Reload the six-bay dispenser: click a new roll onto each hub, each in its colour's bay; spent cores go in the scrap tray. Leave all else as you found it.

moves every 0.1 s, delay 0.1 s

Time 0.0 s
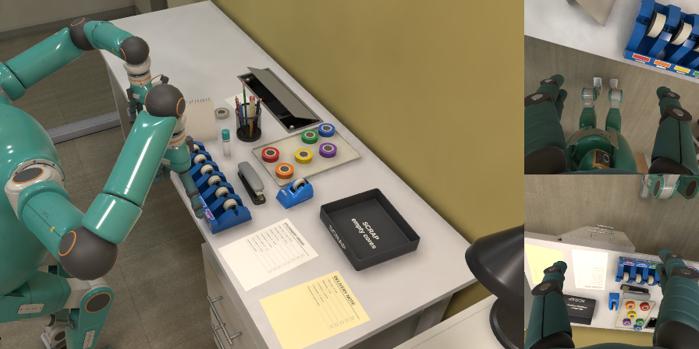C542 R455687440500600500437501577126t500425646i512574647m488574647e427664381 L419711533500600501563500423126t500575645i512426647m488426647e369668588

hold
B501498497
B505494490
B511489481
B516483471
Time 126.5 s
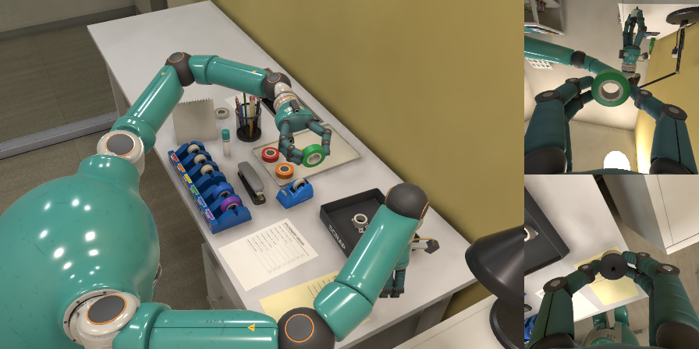C542 R563713402500600500503500400025t500479644i512521646m488521646e516672346 L527671455530511405595502530046t500532645i512468647m488469647e445674547

L500500500
B500501501
B500504507
B499510518
B499517530
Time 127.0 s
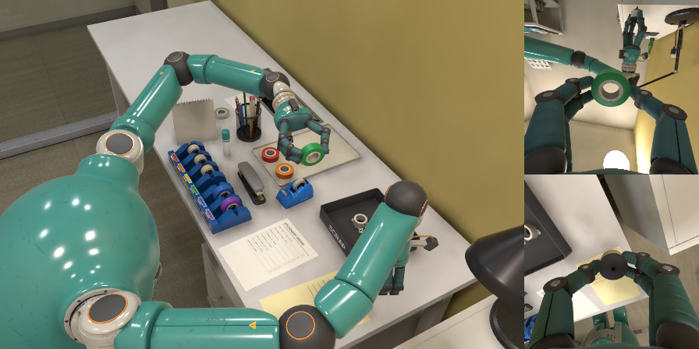C542 R563713405500600500505500400025t500479644i512521646m488521646e517672348 L527672457531511406595502532046t500532645i512468647m488469647e443674548

B499524541
B498529550
B497531555
B497532558
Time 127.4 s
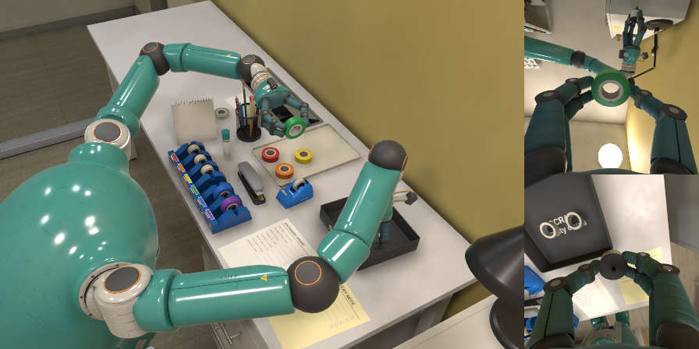C542 R559713438500600500518500402025t500479644i512521646m488521646e521672371 L516672485544511411590502544046t500532645i512468647m488469647e424674562

B498532557
B498529552
B498525544
B499520535
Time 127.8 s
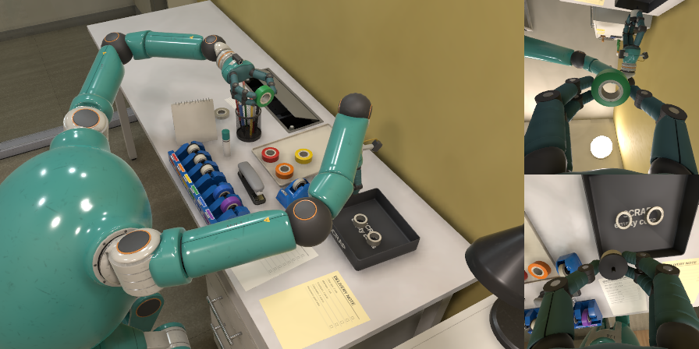C542 R549713477500600500534500406025t500479644i512521646m488521646e522672405 L498672516558511419581502558046t500532645i512468647m488469647e394674577

B499513523
B500505511
hold
Li500514496
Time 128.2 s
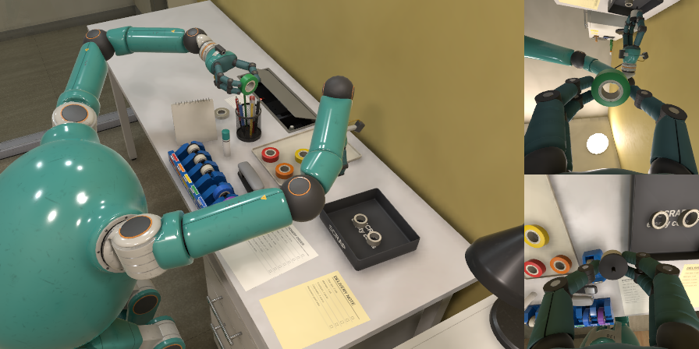C542 R543713490500600500540500408025t500479644i512521646m488521646e520672421 L490672526563511423577502563046t500532645i512468647m488469647e380674582

hold
hold
hold
hold
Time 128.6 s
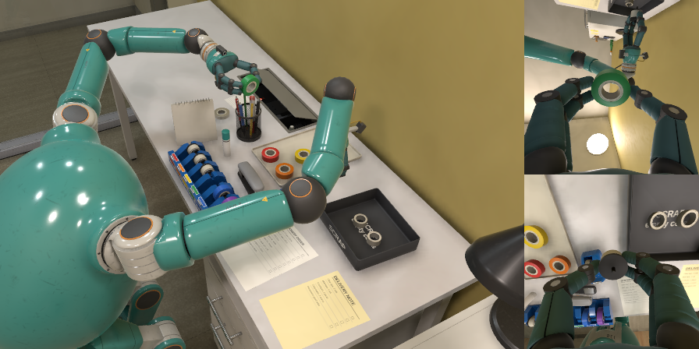C542 R544713490500600500540500408025t500479644i512521646m488521646e520672420 L491672526562511423578502563046t500532645i512468646m488469647e380674582

R506502497
R514504493
R527507487
R538510481
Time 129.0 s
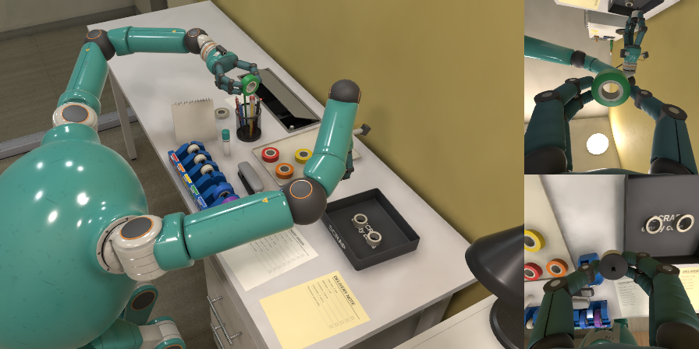C542 R548714488500600500540500408025t500479644i512521646m488521646e520673420 L491672526563511423578502563046t500532645i512468646m488469647e380674582

R545512477t500540477i500463480
R546513477
R541514480
R533515484
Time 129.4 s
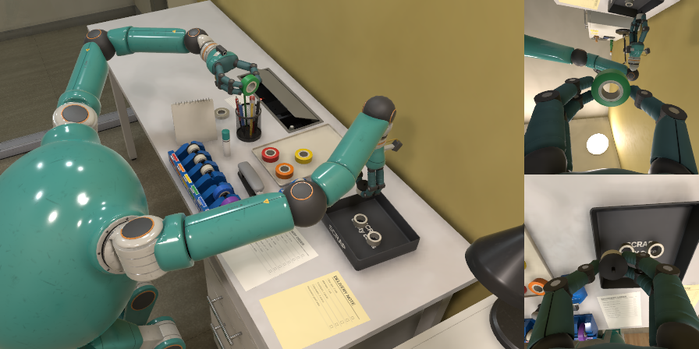C542 R567719478499600500540500408025t500479644i512521646m488521646e521675421 L491672526563511423578502563046t500532645i512468646m488469647e380674582

R520512490
R509508496
R503504499
hold
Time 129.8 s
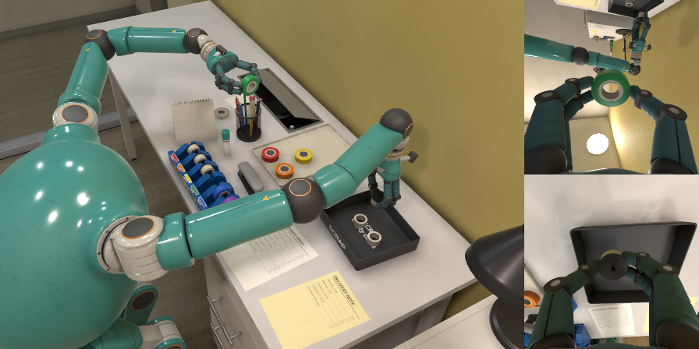C542 R575724475499600500540500408025t500479644i512521646m488521646e520677425 L491671526563511423578502563046t500532645i512468646m488469647e380674582

hold
hold
hold
R499505501499500499500
R498512501
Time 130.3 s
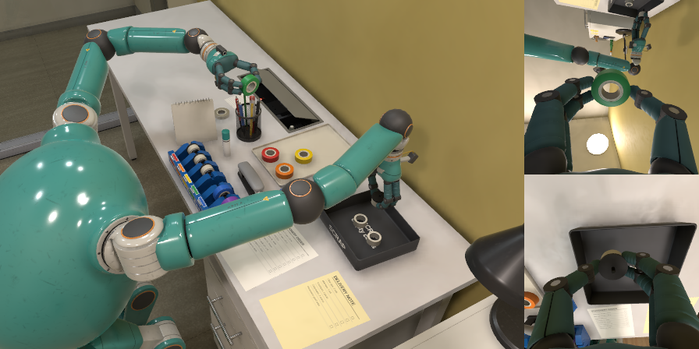C542 R575724475500600500540500408025t500479644i512521646m488521646e520677425 L491671526563511423578502563046t500532645i512468646m488469647e380674582

R498521500
R499526500499500500500
R500524500
R500519500
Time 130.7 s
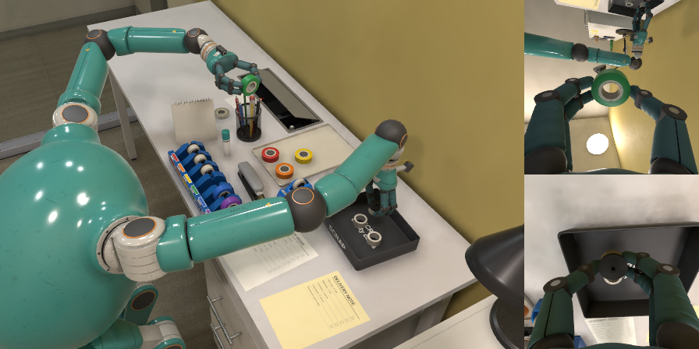C542 R574734475501600498540498408025t500479644i512521646m488521646e521681422 L491672526563511423578502563046t500532645i512468646m488469647e380674582

R500513500
R500511500
R500508500
R500505500
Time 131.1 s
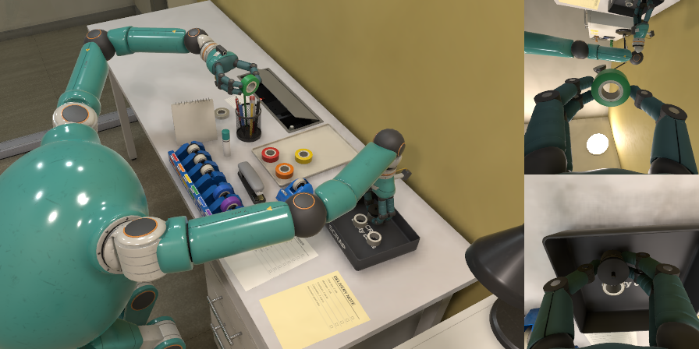C542 R574739475501600498540498408025t500478644i512521646m488521646e521685422 L491672526563511423578502563046t500532645i512468646m488469647e380674582

hold
hold
hold
R500500500t500536481i500467483m500467483
R500498500t500526489i500476490m500476490
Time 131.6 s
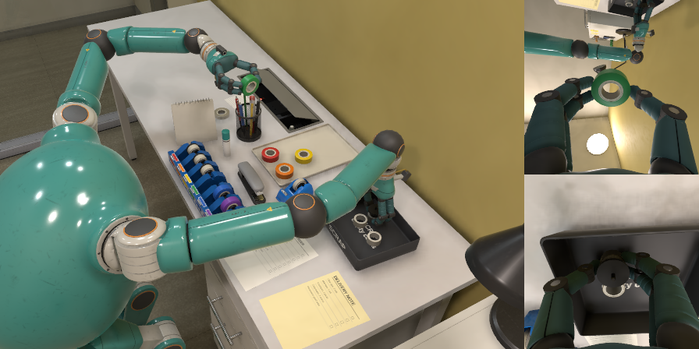C542 R574740475501600498540498408025t500478644i512521645m488521646e522685422 L491671526563511423578502563046t500532645i512468646m488469647e380674582

Rt500509497i500491497m500491497
Rt500499500i500501500m500501500
Rt500499500i500502500m500502500
Rt500498500i500503500m500503500
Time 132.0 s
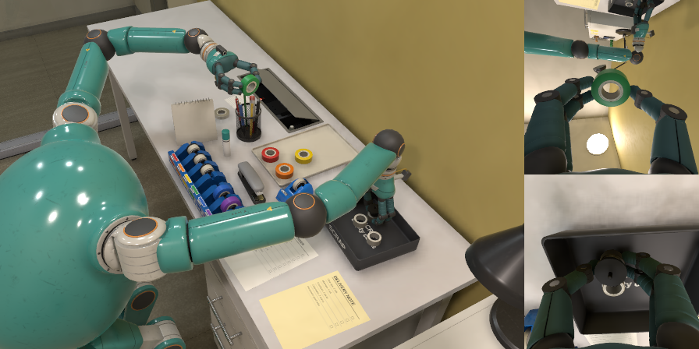C542 R574739475501600498540498408030t500475645i512522646m488522646e522685422 L491672526563511423578502563046t500532645i512468646m488469647e380674582

Rt500497500i500504500m500504500
Rt500494500i500506500m500507500
hold
Rt500497500
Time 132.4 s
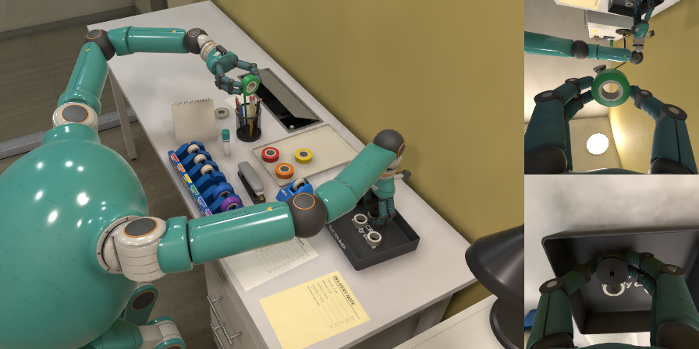C542 R574739475501600498540498408039t500471645i512527646m488527646e522685422 L491672526563511423578502563046t500532645i512468646m488469647e380674582

hold
R500499500
R500495500
R500490500
R500488500
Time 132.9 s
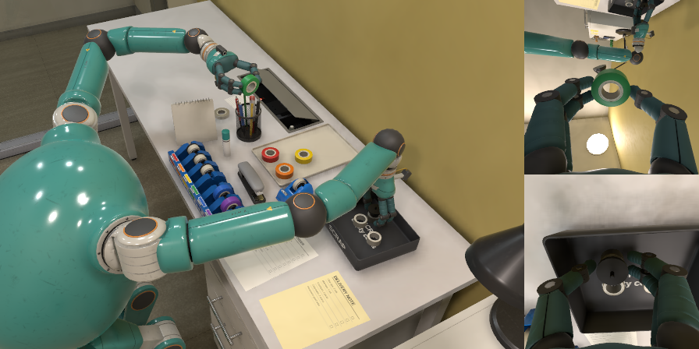C542 R574738475501600498540498408043t500469645i512530646m488530646e521685422 L491672526563511423578502563046t500532645i512468646m488469647e380674582

R500488500
R500493500
hold
hold
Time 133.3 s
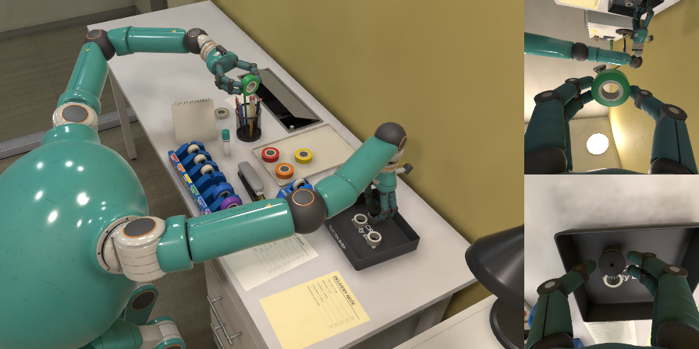C542 R574734475501600498540498408043t500469645i512530646m488530646e521682422 L491671526563511423578502563046t500532645i512468646m488469647e380674582

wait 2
Rt500508500i500493500m500492500
R500500501t500504500i500496500m500496500
Rt500504500i500496500m500496500
Rt500499500i500496500m500496500
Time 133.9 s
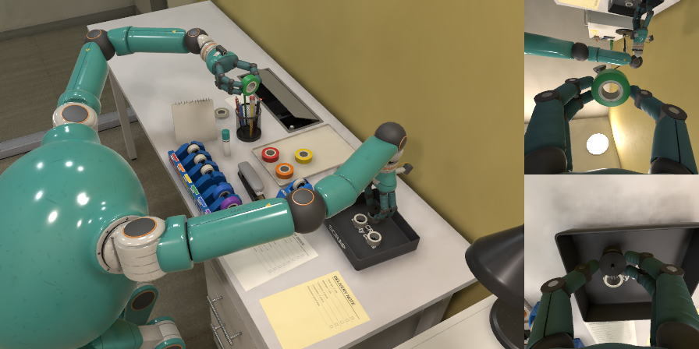C542 R574734475501600498540498408035t500474645i512526646m488526646e521682423 L491672526563511423578502563046t500532645i512468646m488469647e380674582

hold
Ri500501500m500496500
Rt500502500i500501500m500501500
Rt500506499i500498500m500499500
Rt500509498i500495499m500496499
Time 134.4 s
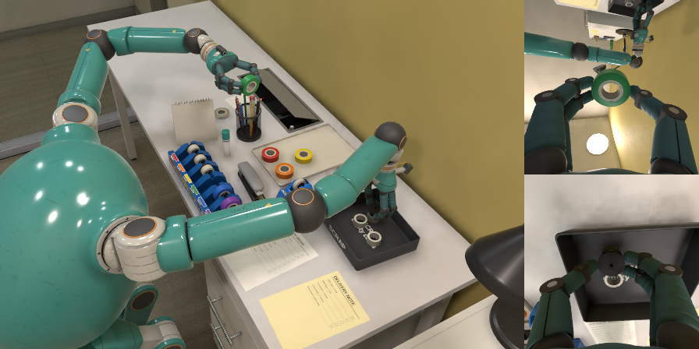C542 R574734475501600498540498408035t500472645i512525646m488524646e521682423 L491672526563511423578502563046t500532645i512468646m488469647e380674582

Rt500504499i500497499m500497499
Rt500504499i500496499m500496499
Rt500504499m500495499
Rt500506499i500495499
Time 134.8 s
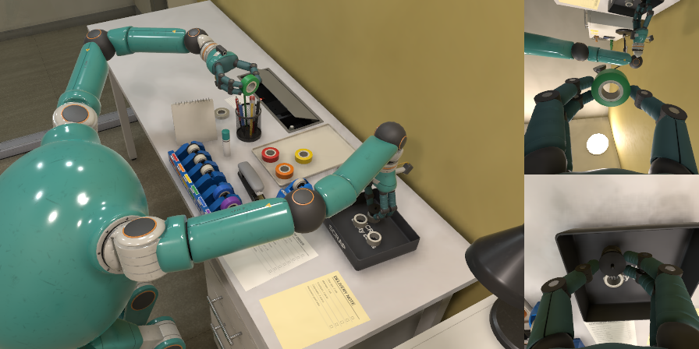C542 R574734475501600498540498408033t500475645i512524646m488524646e521682423 L491672526563511423578502563046t500532645i512468646m488469647e380674582

Rm500495499
R500499500i500495499
R500497500t500507498m500494499
R500493500
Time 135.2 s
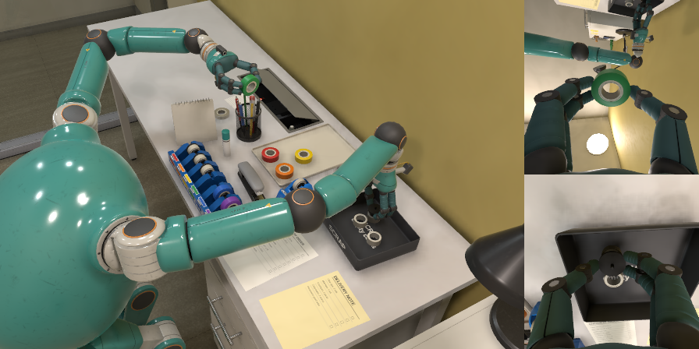C542 R574734475501600498540498408032t500475645i512524646m488524646e521682423 L491672526563511423578502563046t500532645i512468646m488469647e380674582

R499483501i500495499
R496475503502500501500i500494499m500494498
R486474509506499505500
R475476515511498509500t500507498
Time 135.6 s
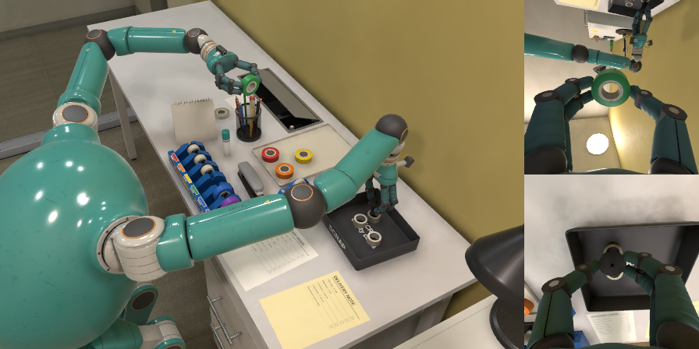C542 R573727476500600499540499408032t500475645i512524646m488524647e521679423 L491672526563511423578502563046t500532645i512468646m488469647e380674582

R465481521516497512500
R459485526519497514500t500508498
R455484527521497516500i500494498m500493498
R455481527523496517500
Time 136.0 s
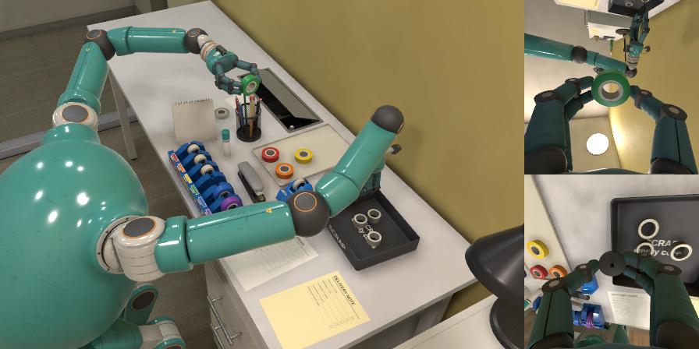C542 R559718485484596521541526413032t500475645i512524646m488523646e522679416 L491672526563511423578502563046t500532645i512468646m488469647e380674582

R457478525523496516500
R458476523523497516500
R459473520524497516500
R462472517524497515500
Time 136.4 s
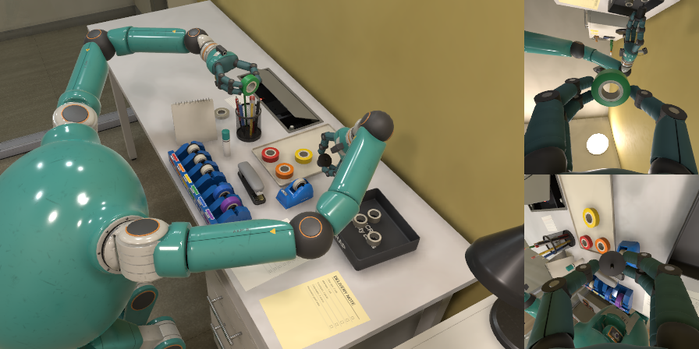C542 R539708496460578549535562430032t500475645i512524646m488523646e524686407 L491672526563511423578502563046t500532645i512468646m488469647e380674582

R465470514524498515500e500519482
R467469512524498515500
R471468507524498515500
R474469504525499514500
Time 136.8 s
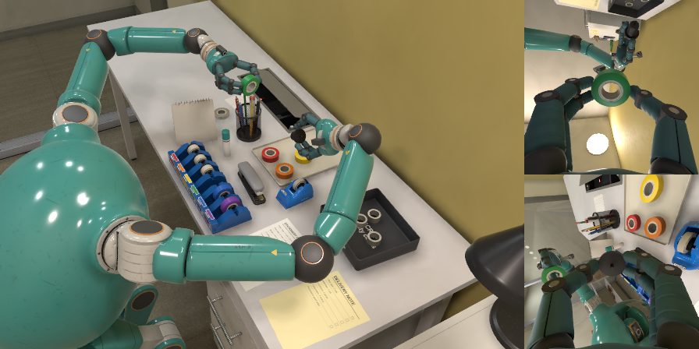C542 R522695503444546569520589458032t500475645i512524646m488523646e524694399 L491672526563511423578502563046t500532645i512468646m488469647e380674582

R477470500525499514500
R479471497523499514500
R481476500519500512500
R481481506515500509500
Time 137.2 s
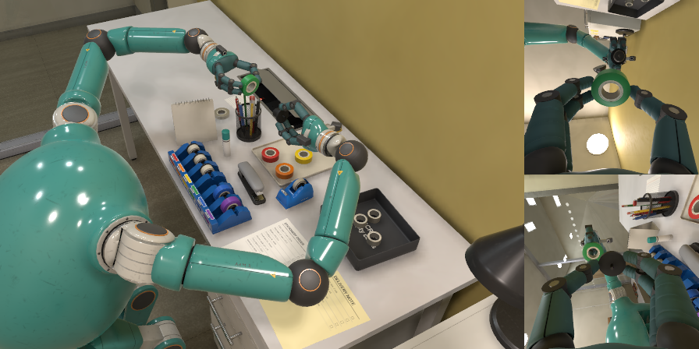C542 R512680504438506578500600493032t500475645i512524646m488523646e522707395 L491672526563511423578502563046t500532645i512468646m488469647e380674582

R481488514509500505500
R481493520504500502500
R485496519
R490498513
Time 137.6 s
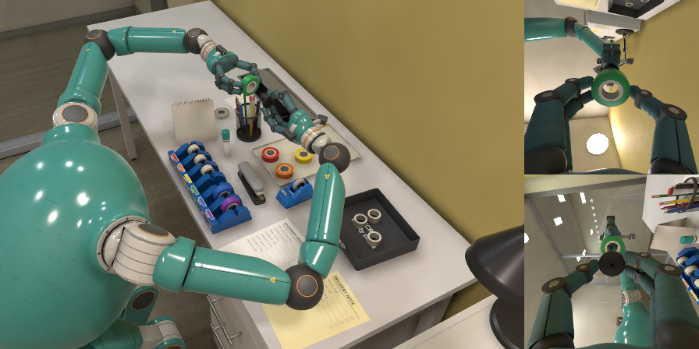C542 R503673509438488578491599508032t500475645i512524646m488523646e520714399 L491672526563511423578502563046t500532645i512468646m488469647e380674582

R495500505
hold
hold
hold
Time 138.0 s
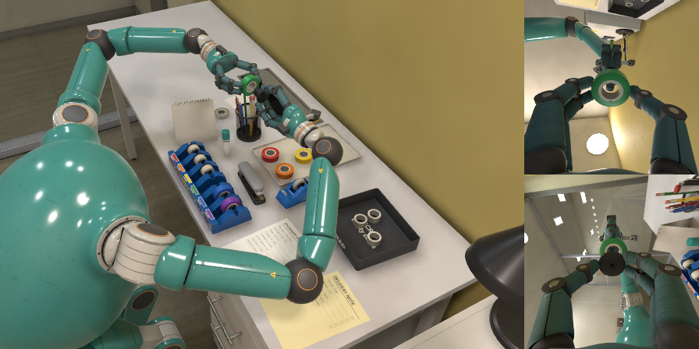C542 R500673512438488578491599508032t500475645i512524646m488523646e520714402 L491672526563511423578502563046t500532645i512468646m488469647e380674582

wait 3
L502500497
L505500493
L508501490
L510501488499500499500
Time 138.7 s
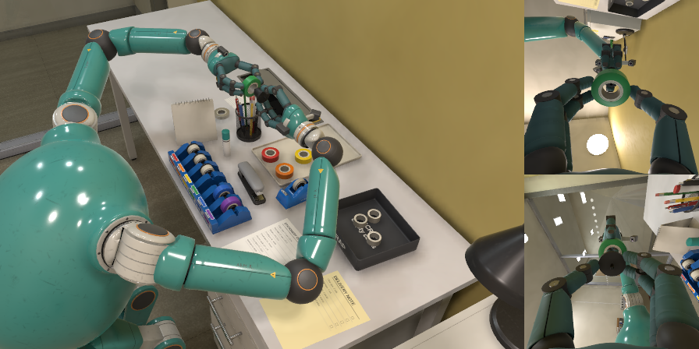C542 R500673512438488578491599508032t500475645i512524646m488523646e520714401 L492672524563511423578502563046t500532645i512468646m488469647e381674582

L509501489
L508501490
L506501493
L504501495
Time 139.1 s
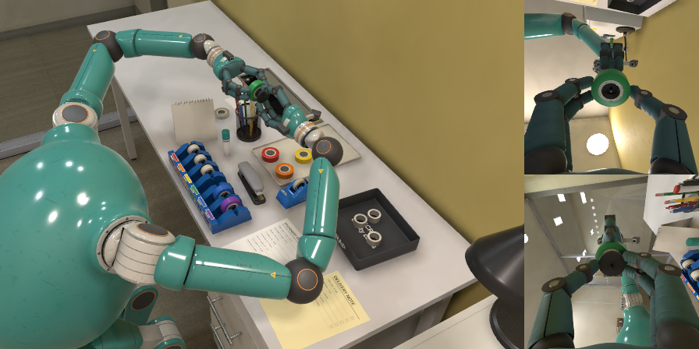C542 R501673512438488578491599508032t500475645i512524646m488523646e520714401 L496672519563510423578501563046t500532645i512468646m488469647e386675582

hold
hold
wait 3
Rt500504499i500497500m500497500 Lt500472491i500522494m500522494
Rt500501500i500499500m500499500 Lt500458480i500534488m500534488
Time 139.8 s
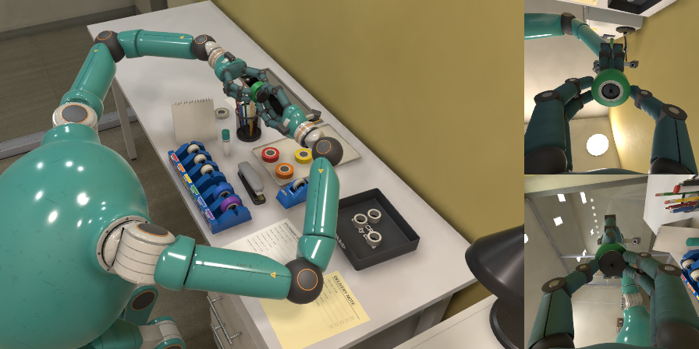C542 R501673512438488578491599508032t500475645i512524646m488523646e520714401 L497672518563510423578502563046t500532645i512468646m488469647e387675582

Rt500498500i500501500m500501500 Lt500454475i500538485m500538485
Rt500497500i500503500m500503500 Lt500454474i500539484
Rt500496500i500504500m500504500 Lt500454475m500538484
Rt500493500i500508500m500509500 Lm500539484
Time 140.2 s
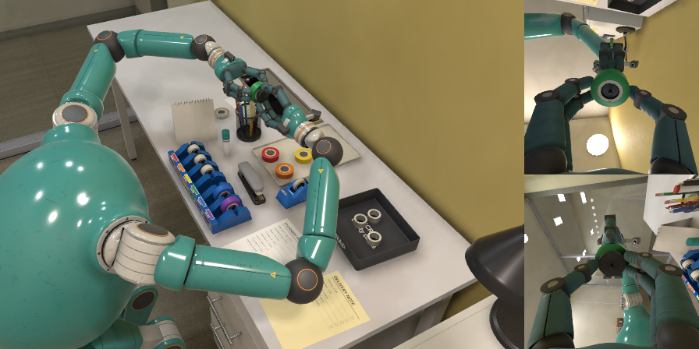C542 R501673512438488578491599508037t500472646i512526646m488526647e520714401 L497672518563510423578502563044t500530645i512468646m488469646e387675582

Rt500488500i500513500m500514500 Li500540484
Rt500489500
Ri500508500
hold
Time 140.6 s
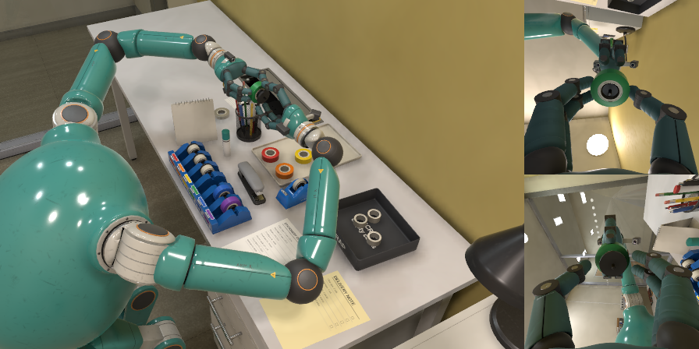C542 R501673512438488578491599508060t500461646i512537647m488538647e520714401 L497672518563510423578502563044t500530645i512468646m488469646e387675582

hold
hold
R502500498
R505500495
R507495492
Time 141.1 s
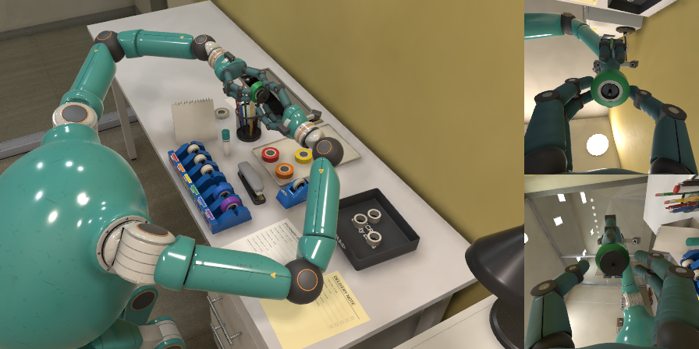C542 R501673512438488578491599508064t500459646i512540647m488540647e520714401 L497672518563510423578502563044t500530645i512468646m488469646e387675582

R507486492
R504479495
R501477499
R497483503
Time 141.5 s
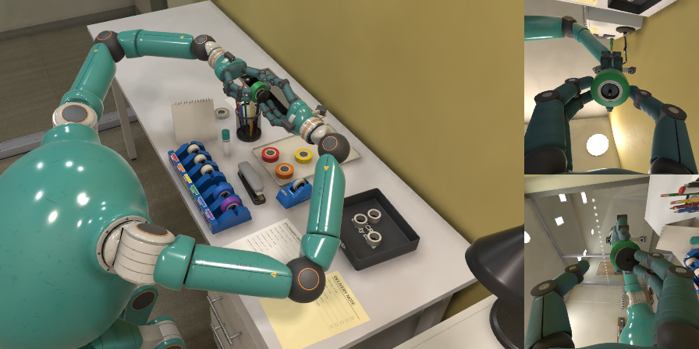C542 R503666509438488578491599508064t500459646i512540647m488540647e521711400 L497672518563510423578501563044t500530645i512468646m488469646e387675582

R494491507
R493497509
R493499509e501496505
R491499510
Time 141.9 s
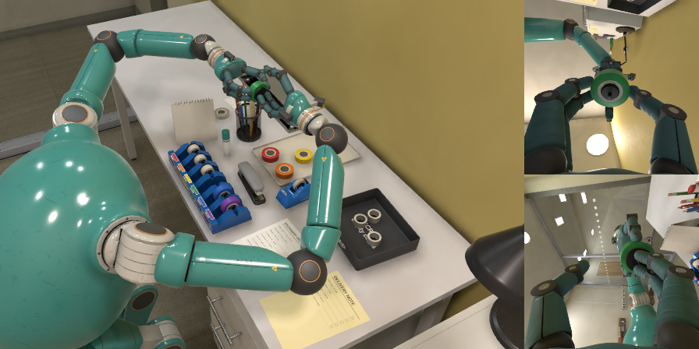C542 R502663511438489578491599507064t500459646i512540647m488540646e522707403 L497672519563510423578501563044t500530645i512468646m488469646e387675582

R489498511
R489498511
R489498511m500501502 Li500539485
R489498510
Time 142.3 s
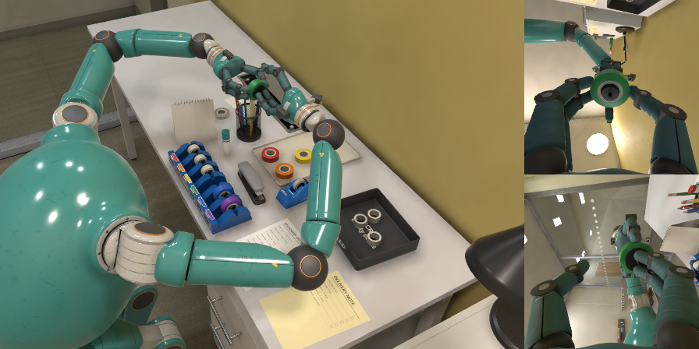C542 R500663514438491578493600506063t500459646i512539646m488539645e522705404 L496672520563510423577501563044t500530644i512468646m488469646e386675582

R490499508i500502501
Rm500501503
Ri500502502
hold
R492499505
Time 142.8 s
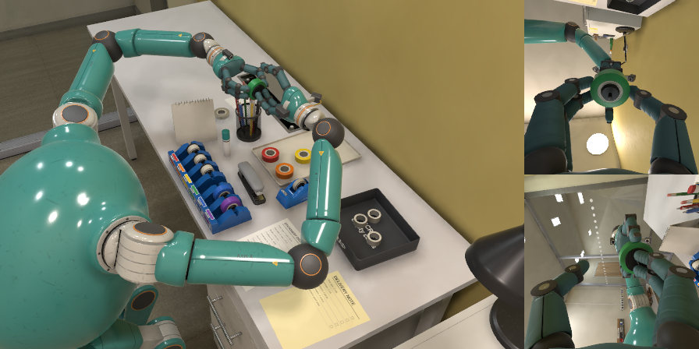C542 R500663514438492578493600505063t500459646i512539646m488540645e523704404 L496672521563510423578501563044t500530644i512468646m488469646e386675582

R495500501m500502503
R500503497i500502501
R504508493
R504515493m500502502
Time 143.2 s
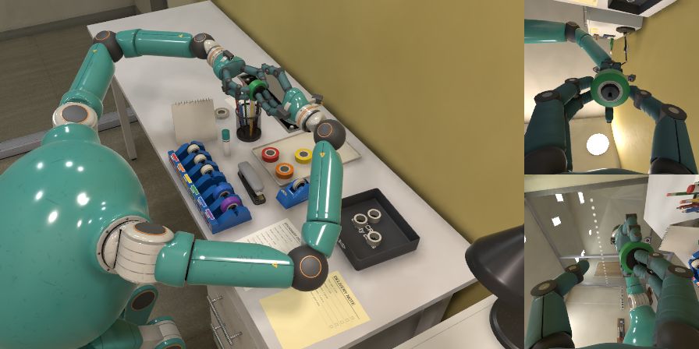C542 R501663512438491578493600506064t500459646i512540647m488540647e522705403 L496672520562510422578502563044t500530645i512468646m488469646e386675582

R500524498i500499499
R495523505t500502500m500498499
R491514511t500510499i500493499m500492498
R490506512t500502500i500498500m500499498
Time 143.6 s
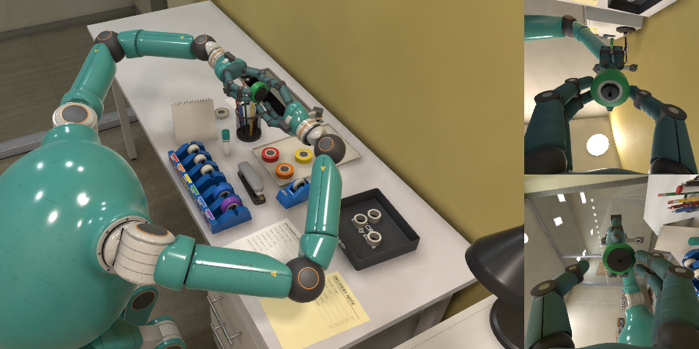C542 R501671512438489578491599508064t500459646i512540647m488541649e521712401 L497672518562510423578502563044t500530645i512468646m488469646e388675582

R493502509i500499500m500499499
R496500505t500506500i500493500m500492499
R498499503t500512500i500488500m500488500
Rt500512500i500488500m500488500
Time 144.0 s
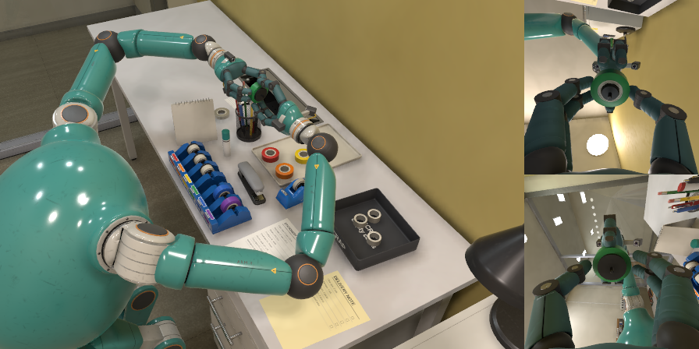C542 R498673516438488578491599508056t500463646i512537647m488536647e521713404 L497672518563510423578502563044t500530645i512468646m488469646e387675582

Rt500501500i500499500m500499500
Rt500509497i500495498m500493498
Rt500518494i500488496m500487496
Rt500524492i500483495m500482495
hold
Ri500483496m500482496
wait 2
L500500500t500474491i500521495m500521495
Lt500500499i500501500m500501500
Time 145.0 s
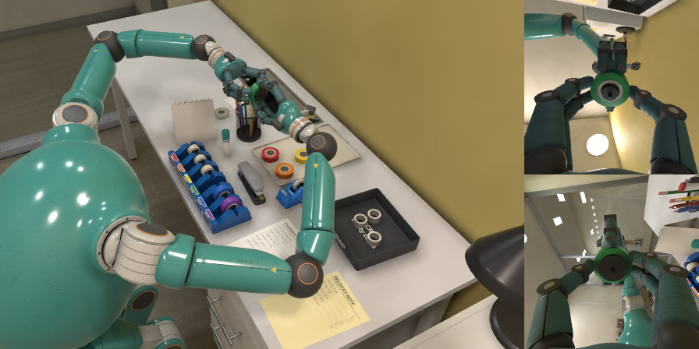C542 R498672516438488578491599508046t500469645i512531646m488532646e521713404 L497672518563510423578502563044t500530645i512468646m488469646e387675582

Lt500502500i500499500m500499500
Lt500502500i500498500m500498500
Lt500502500i500497500m500497500
Lt500507500i500493500m500492500
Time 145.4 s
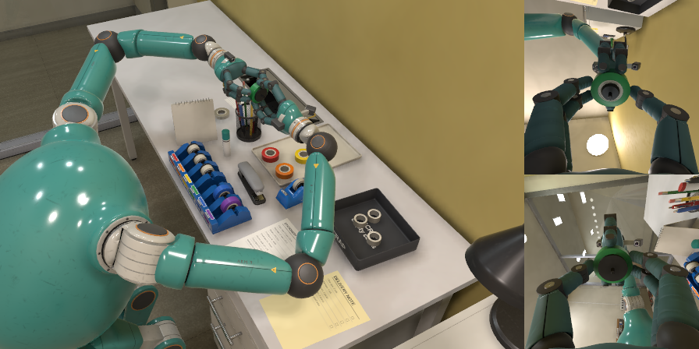C542 R498672516438488578491599508046t500469645i512531646m488532646e521713404 L497672518563510423578502563050t500533645i512466646m488467647e387675582

Lt500512501i500489500m500490500
Lt500509501i500493500
Lm500496500
hold
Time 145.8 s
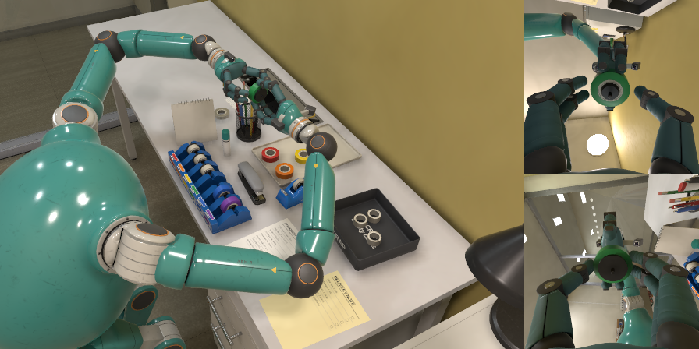C542 R498672516438488578491599508046t500469645i512531646m488532646e521713404 L497672518563510423578502563068t500543645i512457646m488458647e387675582

R500500500499500499500 L500500500502500502500
R500499500496500497500 L500499500504500504500
R500497500491500493500 L500498499509500507500
R499496500485500488500 L500497499515501512500
